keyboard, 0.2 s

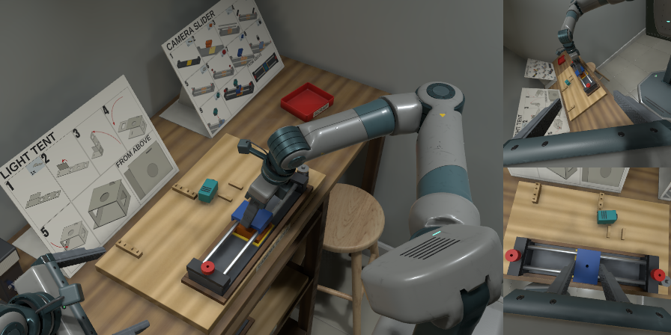R 10 1081 958, -26 95 17, 53 0 84, 57. L -211 830 569, 41 62 67, 55 41 -72, 128. Base. Camera 1983, 0 70 72, 100 0 0

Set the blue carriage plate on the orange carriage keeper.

R> f9 x10
